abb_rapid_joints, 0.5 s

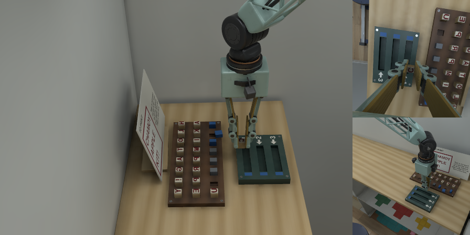R joints -43 43 95 1 43 42, 627 562 964, -2 1 -100, 0 100 1, 19. Torso joints 144. Base. Camera -440 648 1850, 80 7 -60, 4 -100 -6
MoveAbsJ [-42.9,42.6,95.2,1.3,42.7,42.0], vmax, fine, tool0;
g_MoveTo 18.8;
Set_torso [144.4];
Set_base [0.0,0.0,0.0];

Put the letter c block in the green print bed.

MoveAbsJ [-41.5,44.1,94.8,0.2,41.4,41.4], vmax, fine, tool0;
g_MoveTo 11.3;
Set_base [-0.2,0.0,0.0];
